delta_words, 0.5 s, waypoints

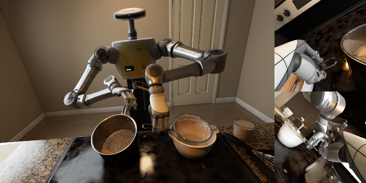R -69 339 591, 20 75 -63, 51 -63 -59, 0, tips 25 83 118, 25 91 135, 6 78 126, -11 82 127. L 42 366 460, -8 100 -1, -16 0 99, 4, tips 16 -38 134, 25 -59 136, 6 -56 135, -11 -64 131. Camera 474, -4 38 92, 100 10 0

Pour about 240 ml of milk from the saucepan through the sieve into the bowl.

R right 0 tipaway 0t501503497i500497500m500500500r500499500 L down 9 near 11 ccw 4 tipright 3 close 4t498496499i499503499m500500500r500501500
